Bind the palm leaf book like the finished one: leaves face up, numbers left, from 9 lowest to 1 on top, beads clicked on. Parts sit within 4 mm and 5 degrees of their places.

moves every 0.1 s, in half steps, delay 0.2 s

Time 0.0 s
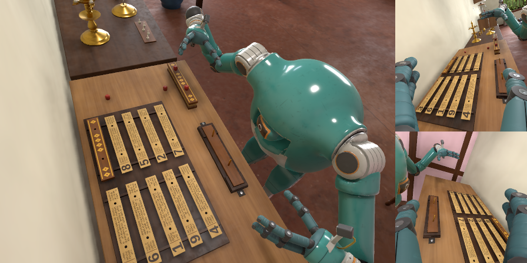C553 R517633430512507401409462486126t500425646i512574647m488574647e548692502 L560632299432509573570538561126t500575645i512426647m488426647e636691276

hold
B500499499
B500497497
B501495494
B501493491
B501491489
B501491489
B501492490
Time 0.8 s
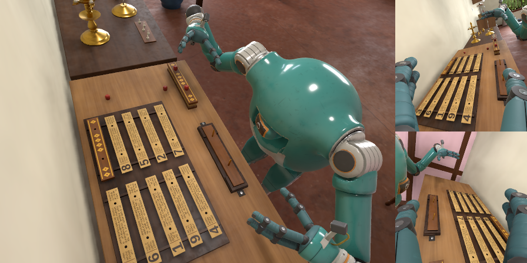C553 R517633434510508401408462488126t500425646i512574647m488574647e548692505 L557632301433509574571538559126t500575645i512426647m488426647e632691277

B500494492
B500496495
hold
hold
hold
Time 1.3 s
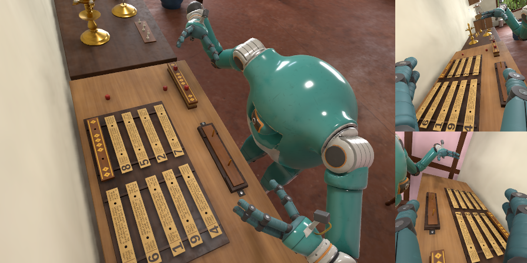C553 R515633440507507401408462491126t500425646i512574647m488574647e549692510 L552632306436509576573538557126t500575645i512426647m488426647e626691279

hold
hold
hold
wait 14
R500498500e494504495 L500498500
R502488501e464512468 L502486501e492490503
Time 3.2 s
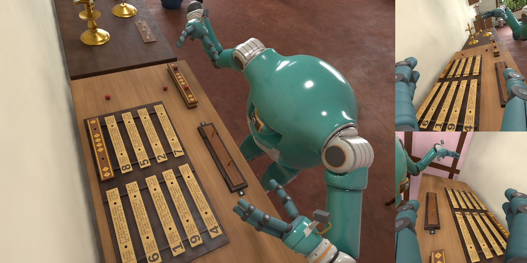C553 R515633440507507401408462491126t500425646i512574647m488574647e549692510 L552632306436509576573538557126t500575645i512426647m488426647e626691279

R502470501499500502500e441508443 L502468501499500502500e488474505
R500456500e435492438 L500454500e487460507
R500454500e440476442 L500452500e490456506
R499460502e451472446 L500460500e495458509
R498472499501500498500e466476449 L500474500e503468513
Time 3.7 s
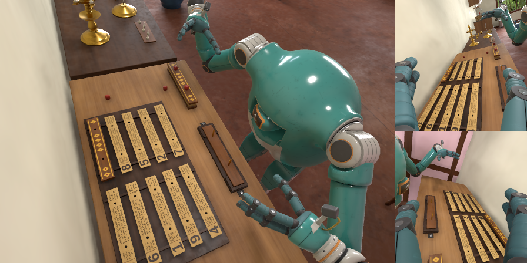C553 R516625440507507400409461491126t500425646i512574647m488574647e538692500 L552623306436508576572540557126t500575645i512426647m488426647e623685280

Re473490460 L498494499501500498500
R498500499
hold
hold
hold
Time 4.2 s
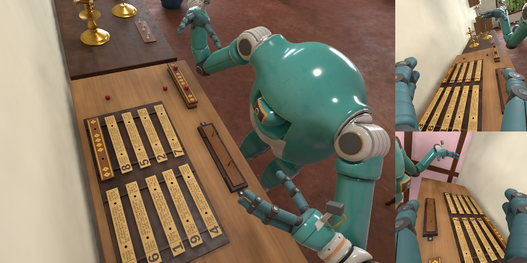C553 R515621440507507401408461491126t500425646i512574647m488574647e530688489 L552619306436509576573538557126t500575645i512426647m488426647e623679282

hold
B501496496
B502488489
B504479482
B505474478
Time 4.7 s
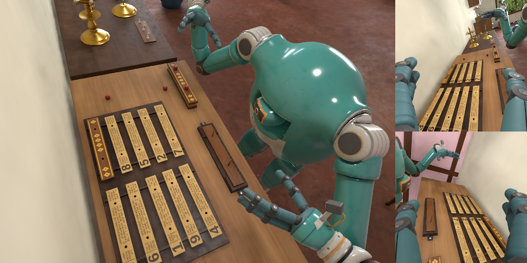C553 R515621441506508400408461491126t500425646i512574647m488574647e529688490 L551619307436508577573539556126t500575645i512426647m488426647e622679283

B505473477
B504476479
B503483484
B501491492
hold
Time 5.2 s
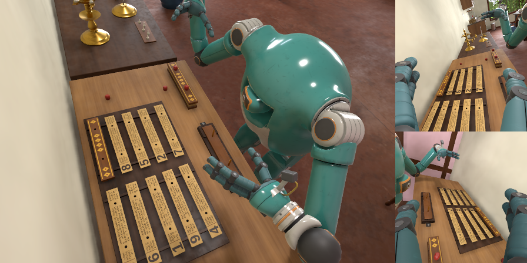C553 R509621461498507400408461499126t500425646i512574647m488574647e528688508 L533619324443509582578539550126t500575645i512426647m488426647e602679293

hold
L501500498
hold
hold
hold
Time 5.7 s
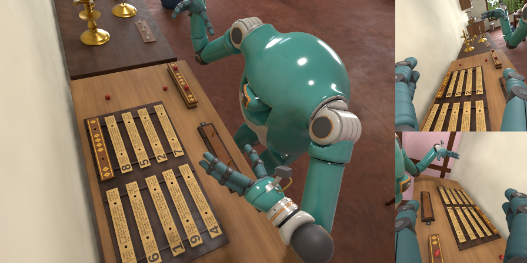C553 R509621461498507400408461499126t500425646i512574647m488574647e528688509 L533619325443509582578539550126t500575645i512426647m488426647e602679294

hold
R487498482509500500500t500506500i500494500m500494500 L496510500494500495500t500494500i500506500m500506500
R470496462518500500500t500512500i500488500m500488500 L488522501488498489500t500488500i500512500m500512500
R458494442524502501500 L481532502481496484500t500488500i500512500m500512500
R448494431530502502500t500510499i500490499m500490499 L479538503477496479500t500490500i500511500m500511500
R444494424535502502500t500507500i500489500m500489500 L478542504473496477500t500493500i500511500m500511500
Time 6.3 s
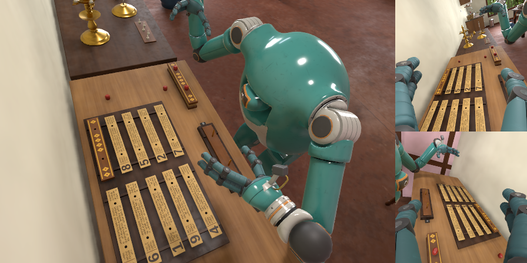C553 R506621457498514401408461496120t500431646i512568647m488568647e524685510 L531622325443515581579538549121t500570646i512432647m488432647e602677293

R442492421535504502500t500506500i500489500m500489500 L478544504473496477500t500495500i500511500m500511500
R442494421535504502500t500505500i500488500m500488500 L478544504474496476500t500495500i500511500m500511500
R441496418533502501500t500506500i500489500m500489500 L476544503474496476500t500494500i500511500m500511500
R440504415533502501500t500507500i500489500m500489500 L476544503473496477500t500493500i500511500m500511500
R439512417532504503500t500508500i500488500m500488500 L476544503473496477500t500492500i500511500m500511500
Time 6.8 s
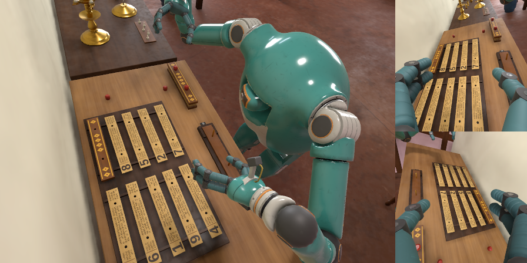C553 R490620435496547412408463484088t500444646i512549647m488549647e504656516 L525635326447548570585530543089t500557646i512450647m488450647e602666285

R440522420532504503500t500509500i500488500m500488500e447412466 L476544503473496477500t500491500i500512500m500512500
R442532424529504501500t500509500i500488500m500488500 L476544503473496477500t500491500i500512500m500512500
R444540424526502502500t500509500i500495500m500495500 L476544503473496477500t500491500i500505500m500505500
R447550428523502503500t500509500i500495500m500495500 L475544505475496478500t500491500i500505500m500505500
R451558433520502501500t500511500i500497500m500497500 L477544506475496478500t500489500i500503500m500503500
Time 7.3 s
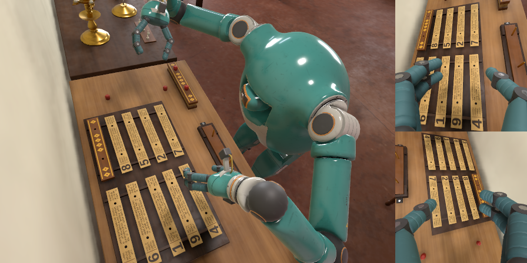C553 R475626415494570429408468476063t500454646i512535647m488535647e492637509 L519647326457572555589522540064t500546646i512465647m488465647e597657282

R456566437517502502500t500503499i500496499m500496499 L477544506473496477500t500496500i500501500m500501500e458464499
R458574441515502501500t500516497i500485497m500485497 L475544505473496477500t500490498i500510498m500510498e456454498
R462578447513502500500t500505500i500499500m500499500 L475544505473496477500t500496500i500502500m500502500e454454501
R465582451511500501500t500515497i500491498m500491498 L475548505473496477500t500489497i500508498m500508498e449462508
R465582453508500502500t500498501i500506501m500506501 L472552506475496478500t500499500i500497500m500497500e445468515
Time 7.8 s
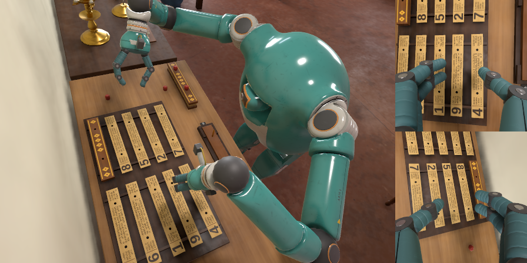C553 R462643398493582443409472471044t500466645i512527646m488527646e483636491 L512660327473590534591512540047t500535646i512470647m488470647e585648281

R466586456508502502500i500505501m500505501 L465564507480496483500i500497500m500497500e448486518
R466584456508502502500 L459572506484496487500e452506525
R467584454509500500500 L466566505490498493500
R470574458506500501500 L476544503496500498500
R478562469506502501500 L488524501
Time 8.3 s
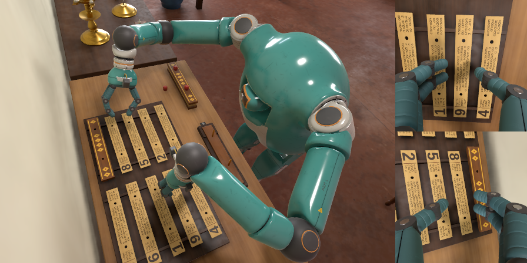C553 R453667386492587452409474469039t500471645i512528646m488528646e481645478 L503676327490599513591503542041t500530645i512472646m488472646e571642285

R484544478
R491522487502500501500
hold
R500498500
hold
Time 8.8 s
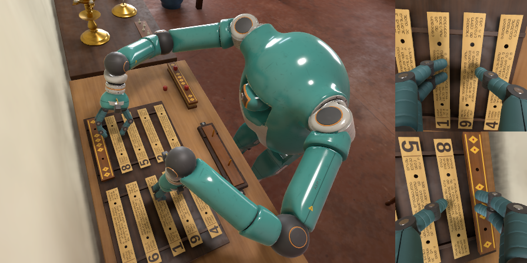C553 R447682378492590456409476467041t500470645i512529647m488529647e481649469 L500682327491599511591503542042t500530645i512471646m488471646e569645287

L503500499498500499500
L511504497495500497500
L519510494489500495500
L525518490485500490500e500488496
L526524489483500489500e501480494
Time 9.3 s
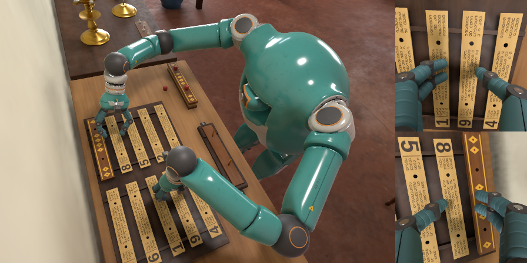C553 R447682378492589456409476467041t500470645i512529647m488529647e481649469 L501683327492599510591503542042t500530645i512471646m488471646e569644287

L518526491e502490496
L506526496496500498500
L502526501
L499520502
L500512500
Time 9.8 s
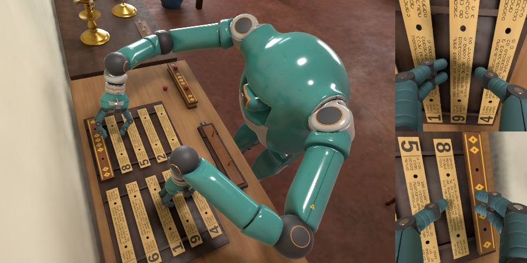C553 R447682378492589456409476467041t500470645i512529647m488529647e481649469 L506689325498600499591502542042t500530645i512471646m488471646e570643286

hold
hold
Lt500497501i500503501m500503501
Lt500496501i500504501m500504501
hold
Lt500494500i500505500m500505500
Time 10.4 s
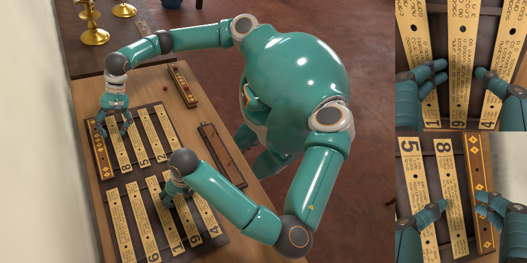C553 R447682378492589456409476467041t500470645i512529647m488529647e481649469 L506691325498600499591502542041t500530645i512471647m488471647e570644287

Lt500496499i500503499m500503499
Lt500493498i500505499m500505499
L498504499t500493498i500505499m500505499
L498494499
L500480500
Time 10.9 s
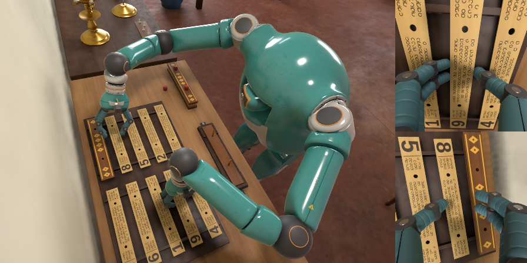C553 R447682378492589456409476467041t500470645i512529647m488529647e481649469 L506691325499600499591502542033t500527645i512476646m488476646e570644287

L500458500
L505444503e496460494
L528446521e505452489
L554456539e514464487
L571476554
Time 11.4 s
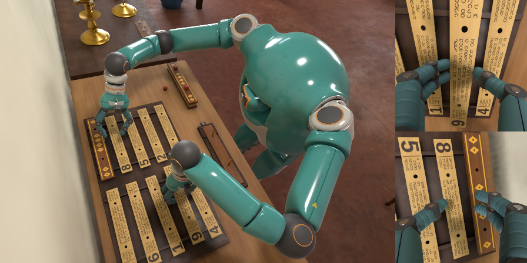C553 R447682378492589456409476467041t500470645i512529647m488529647e481649469 L507682326498600499591502542032t500526645i512476647m488476647e569639286

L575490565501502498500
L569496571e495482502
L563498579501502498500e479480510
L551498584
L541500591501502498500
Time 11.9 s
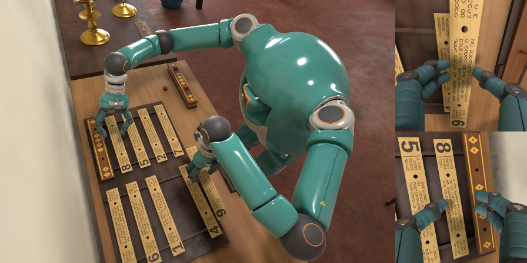C553 R447682378492589456409475467041t500470645i512529647m488529647e481649469 L526677343498600499591502541032t500526645i512476647m488476647e571633284

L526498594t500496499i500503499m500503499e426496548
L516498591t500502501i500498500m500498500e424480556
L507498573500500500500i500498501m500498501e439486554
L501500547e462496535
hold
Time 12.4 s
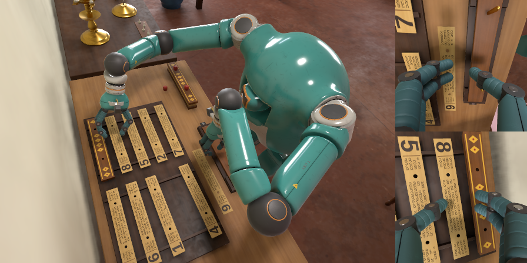C553 R447682378492590456409476467041t500470645i512529647m488529647e481649469 L534677367499600499592502540025t500521644i512479646m488479646e554631295

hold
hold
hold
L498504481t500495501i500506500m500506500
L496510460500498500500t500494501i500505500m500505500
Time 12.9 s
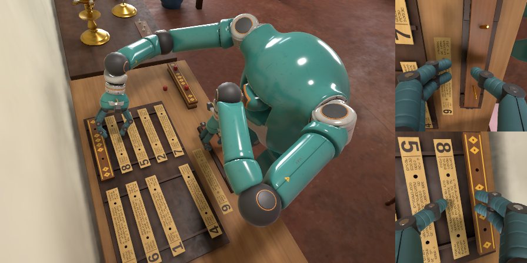C553 R447682378492589456409476467041t500470645i512529647m488529647e481649469 L534677371499600499592502540028t500523645i512478647m488478647e549630300

L496514442501498498500t500496499i500504499m500504499
L497518431501498498500t500497500i500503500m500503500
L497526431501498498500t500494500i500505500m500505500
L495534439501498498500t500496500
L496542460t500498500i500502500m500502500
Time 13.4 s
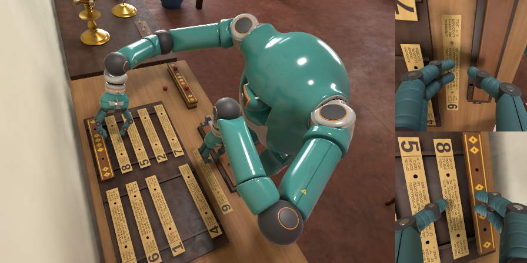C553 R447682378492589456409476467041t500470645i512529647m488529647e481649469 L533681358499600500591501541018t500518645i512483647m488483647e560631291

L499546479t500496499i500504499m500504499
L499538493t500498500i500502500m500502500
L501526498t500497499i500503499m500503499
L500520500t500501500i500499500m500499500
L499516502t500501500i500501500m500501500
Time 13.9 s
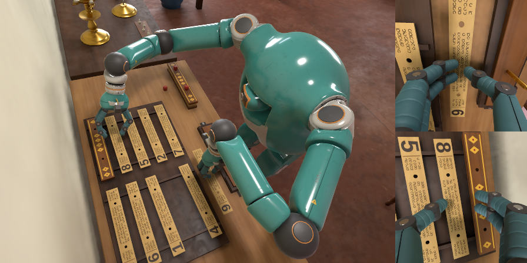C553 R447682378492589456409476467041t500470645i512529647m488529647e481649469 L533691350500600500591500542007t500512645i512488646m488488646e569636285

L499510502i500500501
L502506501i500499500m500499500
Lt500497500i500501500m500501500
Lt500495498i500502499m500502499
L501506498
L505506487500498500500t500497499
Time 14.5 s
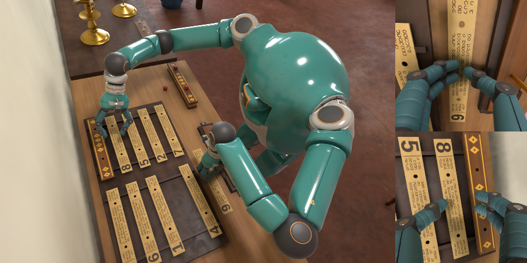C553 R447682378492589456409476467041t500470645i512529647m488529647e481649469 L533693350500600500591500542005t500512645i512489646m488489646e570638285

L513504475i500501500m500501500
L516502463t500506503i500496503m500496503
L520502456t500507503i500495503
L522502453t500508503i500495503m500495503
L525506450t500506502i500495502m500496502
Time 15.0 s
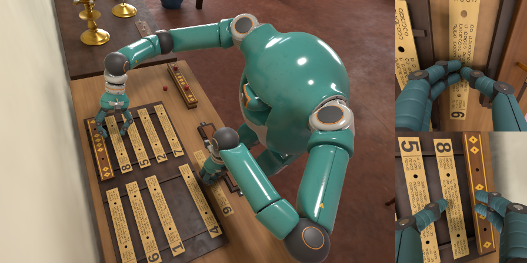C553 R447682378492589456409476467041t500470645i512529647m488529647e481649469 L535693343499600500590501543003t500510645i512491646m488490646e577635281

L524506449m500496502
L526506448
L527508451m500496501
L530508455t500502501i500497501
L531508462t500501501
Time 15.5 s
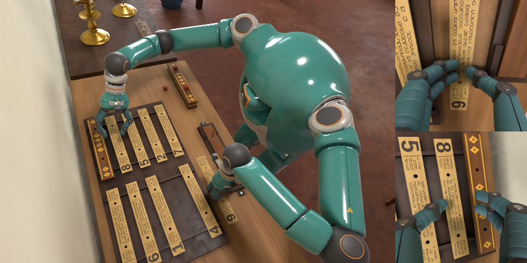C553 R447682378492589456409476467041t500470645i512529647m488529647e481649469 L541693331499600500590501543009t500514646i512488647m488489647e590631277

L533508465t500499500e547470495
L533506470t500497499i500498501
L531506475
L519498485i500499501
L509488496
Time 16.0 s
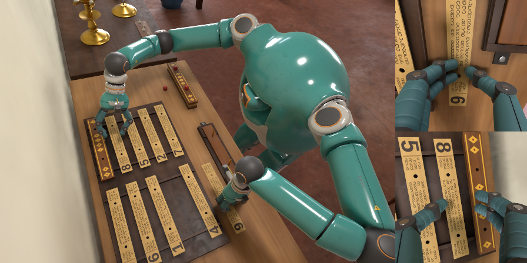C553 R447682378492589456409476467041t500470645i512529647m488529647e481649469 L549693322499600500591501542010t500514646i512487647m488487647e606622275

L502470501i500501500m500501500
L496456503499500502500i500502499m500502499
L495452504i500502499m500503499
L497458505
L498476504500500500500
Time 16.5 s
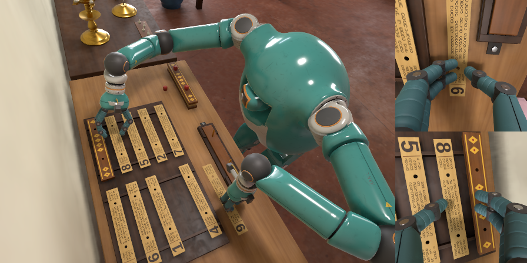C553 R447682378492589456409476467041t500470645i512529647m488529647e481649469 L550686322499600499591501543009t500513646i512487647m488487647e607618275

L500492500
hold
hold
L504524502
L506546501501500498500
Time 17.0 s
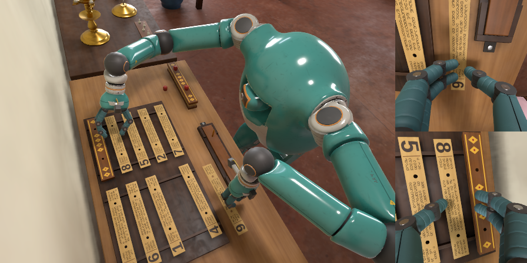C553 R447682378492589456409476467041t500470645i512529647m488529647e481649469 L550681322499600499591502543008t500513646i512488647m488488647e607616275

L509548500
L506540501501500498500
L504530502
L503524499
L505514491
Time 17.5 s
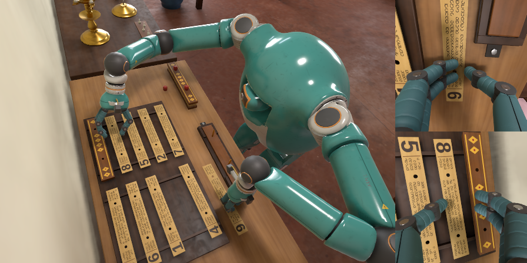C553 R447682378492589456409476467041t500470645i512529647m488529647e481649469 L551692323500600500591500543008t500513646i512488647m488488647e607620275

L509506482
L514504473
L516504468m500498501
L518504464
L520504461m500497502
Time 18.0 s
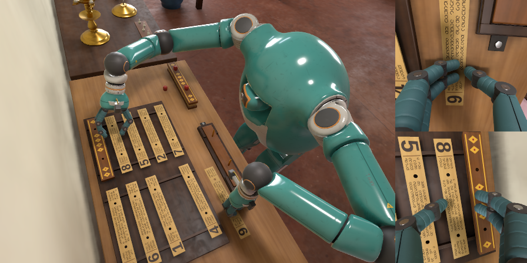C553 R447682378492589456409476467041t500470645i512529647m488529647e481649469 L553693319500600500591500542006t500513646i512490646m488490646e611619275

L523504460i500497502
L522504462m500496502
L521506463
L517504466
L512498477
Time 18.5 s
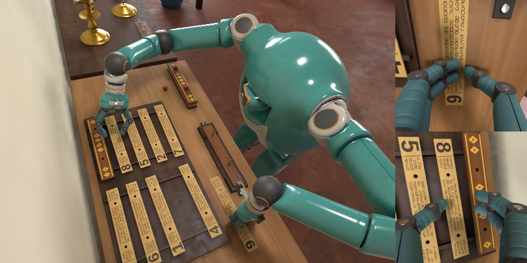C553 R447682378492589456409476467041t500470645i512529647m488529647e481649469 L558693309499600500591500542007t500513646i512489646m488489646e620612277

L505490489m500496502
L500476500i500498501m500497501
L495464506i500500499m500501500
L483460525i500501499m500502499
L470462545499500502500
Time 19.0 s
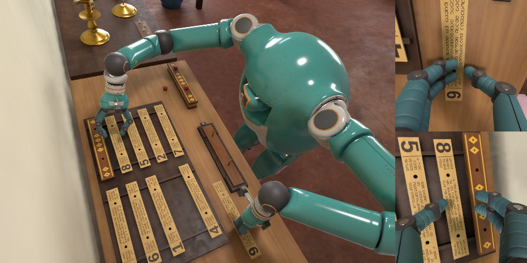C553 R447682378492589456409476467041t500470645i512529647m488529647e481649469 L560690306500600500591500542010t500513646i512487648m488486648e624607279

L462472557
L460482561e429534486
L467488551e438526489
L477490536499500502500e456522493
L489496517
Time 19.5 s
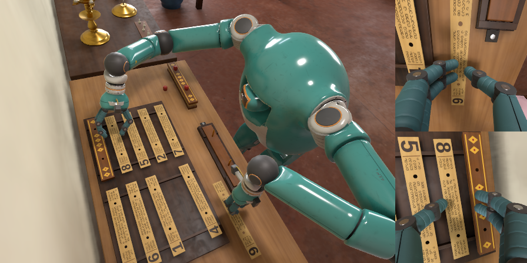C553 R447682378492590456409476467041t500470645i512529647m488529647e481649469 L551682319499600499591501542008t500513646i512488647m488488647e613613276

L497502505
hold
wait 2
Lt500509503i500492503m500492502
Lt500525506i500475505m500481504
Lt500547504i500451503m500455504
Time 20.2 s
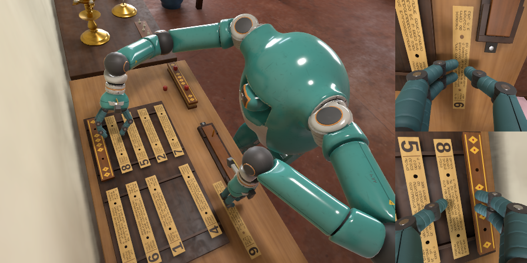C553 R447682378492589456409476467041t500470645i512529647m488529647e481649469 L549681322498600499591502542008t500513646i512488647m488488647e607616275

Lt500550498i500451499m500456501
Lt500538495i500467497m500459496
Lt500521495i500480495m500474494
Lt500510497i500488497
Lt500503499
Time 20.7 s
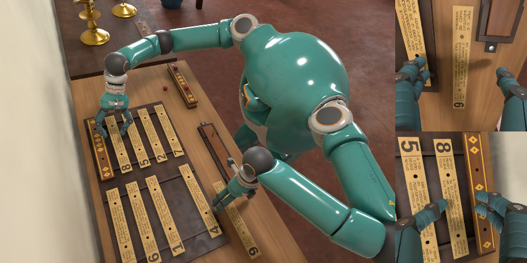C553 R447682378492589456409476467041t500470645i512529647m488529647e481649469 L549681322498600499591502542115t500569648i512436650m488437650e607616275

Lt500498499i500501499m500502499
L500504500t500489499i500511499m500511499
L501506498i500511499m500511500
L501508498t500489499i500509499m500511500
L499508497t500492500i500510500m500511500
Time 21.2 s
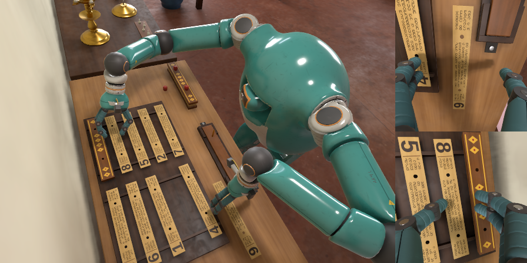C553 R447682378492589456409476467041t500470645i512529647m488529647e481649469 L549681322498600499590502543116t500567646i512434648m488434647e607616275

L501508498t500494500i500511500m500511500
L501506498t500495500i500511500m500511500
L502506496t500495500i500511500m500511499
L502508496t500493500i500511496m500512495
L501508498t500492500i500512492m500512490
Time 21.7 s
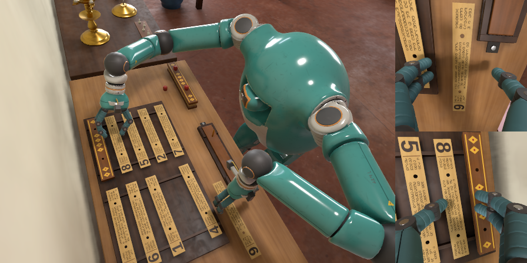C553 R447682378492589456409476467041t500470645i512529647m488529647e481649469 L549683322498600499591502542090t500556646i512449647m488450647e607617275

L501508498t500491500i500512486m500513485
L501508498t500491496i500510487m500507490
L502506496t500491493i500504493m500503493
L501506498t500491489i500503496m500501497
L501508498t500490487
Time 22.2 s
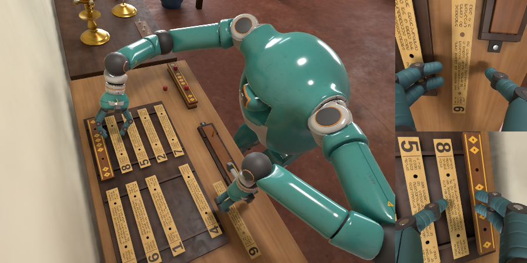C553 R447682378492589456409476467041t500470645i512529647m488529647e481649469 L549685321498600499591502542059t500544644i512468633m488468633e608617275

L501508498t500493496
L502506496500498500500t500502501
L502506496t500500499
L501508498t500499497
L501508498t500497499i500502500m500502500
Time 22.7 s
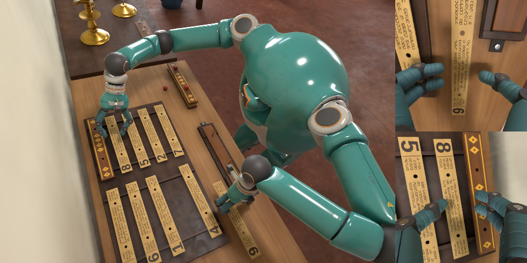C553 R447682378492589456409476467041t500470645i512529647m488529647e481649469 L550687320498600499590502543049t500535635i512469631m488469630e608618275

L501508498t500500499i500499500m500500501
L501508498t500500499i500501500m500501500
L501508498t500499497i500499500m500499500
L501506498
L501506498
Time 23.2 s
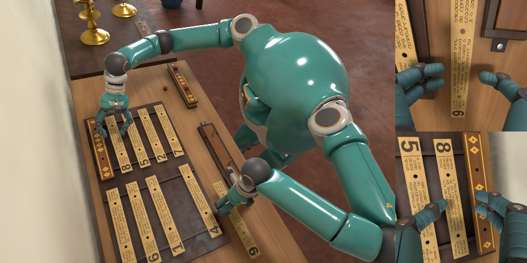C553 R447682378492589456409476467041t500470645i512529647m488529647e481649469 L550689320499600499590502543047t500533632i512470631m488469631e609619275

L502512496
L502518496
L501524498
L500528500
L500528500
